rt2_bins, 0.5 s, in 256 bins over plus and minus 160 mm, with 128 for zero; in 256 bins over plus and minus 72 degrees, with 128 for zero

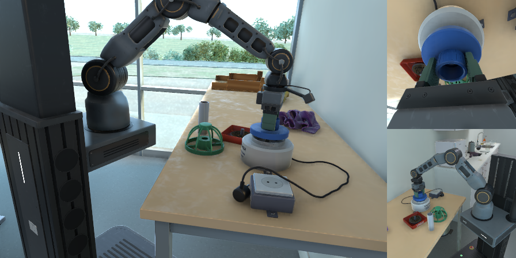R 312 -463 129, 0 0 -100, -97 -23 1, 54. Base. Camera -480 -734 382, 77 55 -33, 59 -81 4

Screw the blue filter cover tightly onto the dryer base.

0 128 128 119 128 128 128 135 128 128 128
